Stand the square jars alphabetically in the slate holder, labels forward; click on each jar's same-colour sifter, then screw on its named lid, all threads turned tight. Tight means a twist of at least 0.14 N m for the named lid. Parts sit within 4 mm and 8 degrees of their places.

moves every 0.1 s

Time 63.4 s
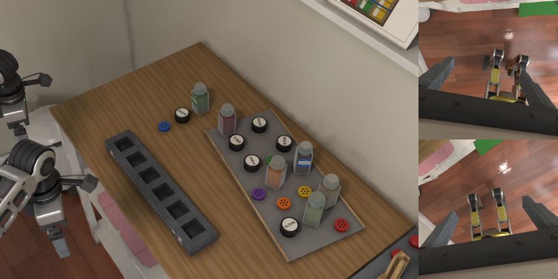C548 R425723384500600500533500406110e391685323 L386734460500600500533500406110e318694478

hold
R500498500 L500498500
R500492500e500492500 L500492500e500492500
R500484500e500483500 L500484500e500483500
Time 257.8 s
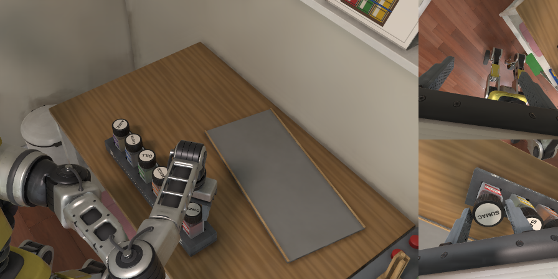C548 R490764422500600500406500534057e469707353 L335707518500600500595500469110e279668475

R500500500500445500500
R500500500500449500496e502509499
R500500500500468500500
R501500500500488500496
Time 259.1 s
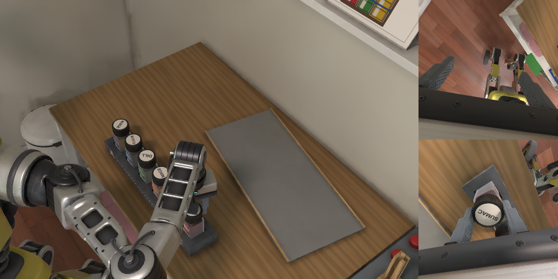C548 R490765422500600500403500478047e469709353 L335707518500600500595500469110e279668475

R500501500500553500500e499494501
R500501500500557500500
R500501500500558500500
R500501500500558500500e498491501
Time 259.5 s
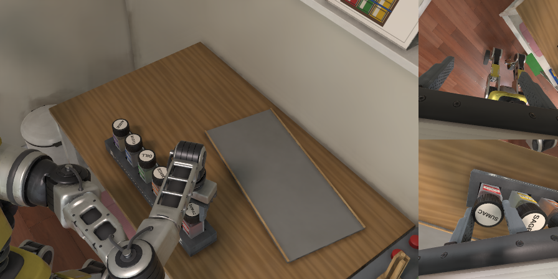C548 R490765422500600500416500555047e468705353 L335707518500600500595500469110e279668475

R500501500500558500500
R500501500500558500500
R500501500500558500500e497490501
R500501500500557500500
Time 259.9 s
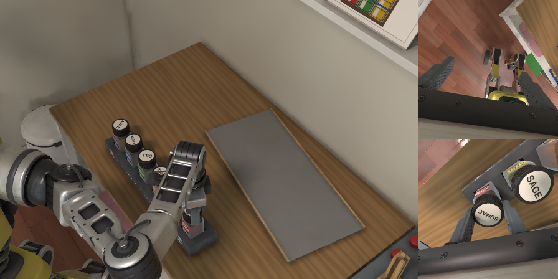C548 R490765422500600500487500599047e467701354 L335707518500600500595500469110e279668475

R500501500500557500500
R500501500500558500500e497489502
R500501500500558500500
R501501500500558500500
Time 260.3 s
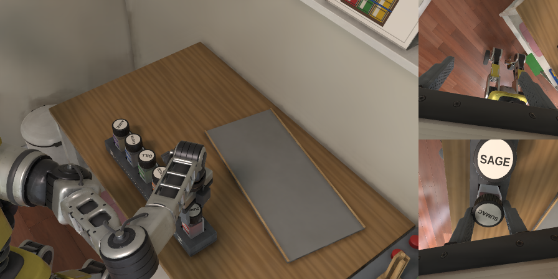C548 R490765422500600500565500576047e466696355 L335707518500600500595500469110e279668475

R501501500500558500500e497488504
R500501500500558500500
R500501500500554500500
R500501500500535500500
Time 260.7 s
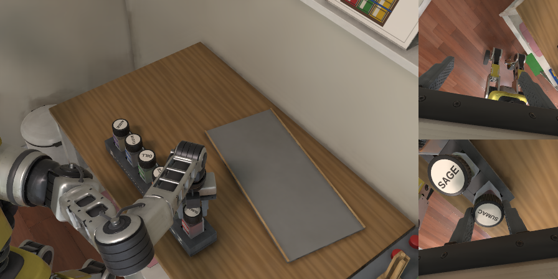C548 R490765422500600500600500504047e465690358 L335707518500600500595500469110e279668475

R500501500500514500500
hold
hold
R500500500500501500510
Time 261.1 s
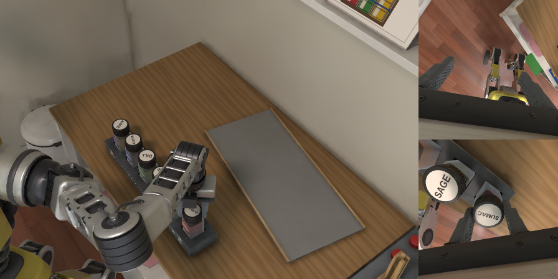C548 R490765422500600500600500493047e464689358 L335707518500600500595500469110e279668475

hold
hold
R500500500500501500500
R501498500500500500500
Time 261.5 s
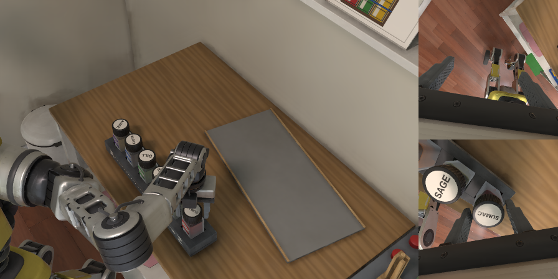C548 R490765422500600500600500491057e464689358 L335707518500600500595500469110e279668475

R500488499500497500500e497503496
R500475500500493500500
R500458500500485500500
R500447500500479500500
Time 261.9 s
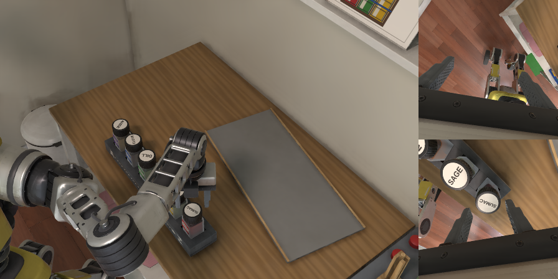C548 R490752422500600500600500507057e462689356 L335707518500600500595500469110e279668475

R500453500500481500500
R500468500500488500500e501501500
R500485500500494501500
R500495500
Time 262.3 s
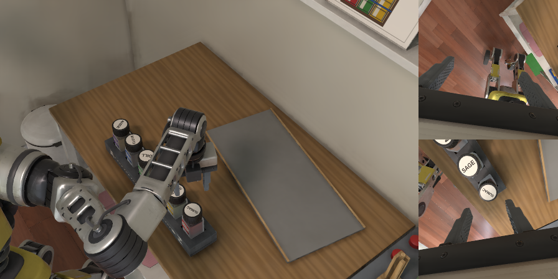C548 R490740422500600500597500523057e461689356 L335707518500600500595500469110e279667475

hold
hold
R500501500
hold
hold
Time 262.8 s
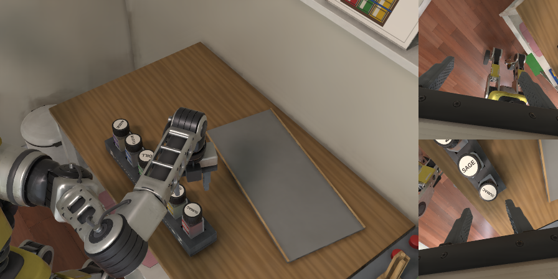C548 R490740422499600500597500523057e461689356 L335707518500600500595500469110e279668475

hold
hold
hold
hold
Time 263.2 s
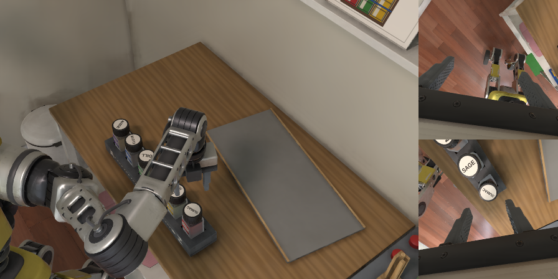C548 R490740422499600500597500523057e461689356 L335707518500600500595500469110e279668475

hold
hold
hold
hold
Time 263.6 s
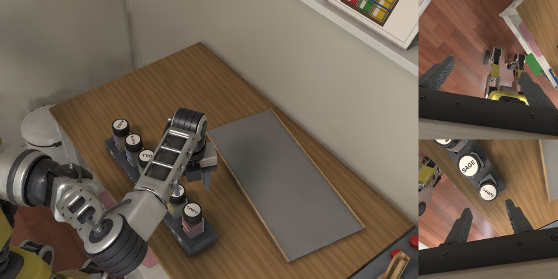C548 R490740422499600500597500523057e461689356 L335707518500600500595500469110e279668475

done
